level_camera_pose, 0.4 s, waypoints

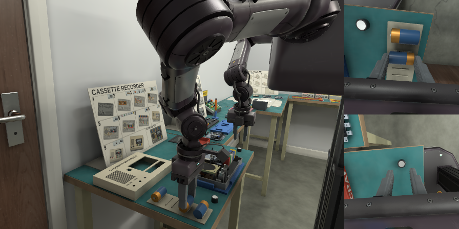R 312 331 963, 9 98 15, 87 0 -49, 30. L 53 367 549, 0 100 0, -48 0 -88, 47. Base. Camera 1183, 1 24 97, 100 -3 0
R578583491509598515587500451030 L513592387500600500452500412047 B500500500

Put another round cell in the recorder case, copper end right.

L513589387500600500452500412037
